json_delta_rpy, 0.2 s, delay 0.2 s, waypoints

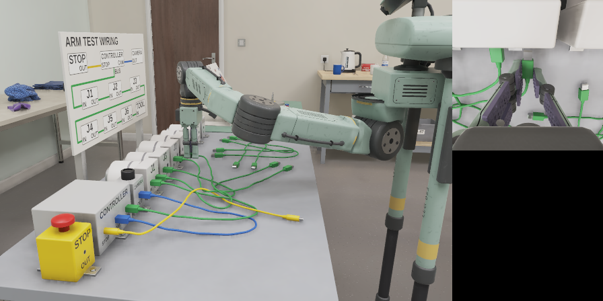R 747 -93 52, 0 0 -100, 0 -100 0, 15. Base. Camera 462 1048 398, 15 -95 -28, -99 -15 0

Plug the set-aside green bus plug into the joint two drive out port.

{"arm": {"position": {"x": 7.9, "y": 1.2, "z": 0.0}, "rotation": {"roll": 0.2, "pitch": -1.5, "yaw": 0.0}, "grip": 0.00}, "base": {"forward": 0.0, "left": 0.2, "turn_left": 0.0}}
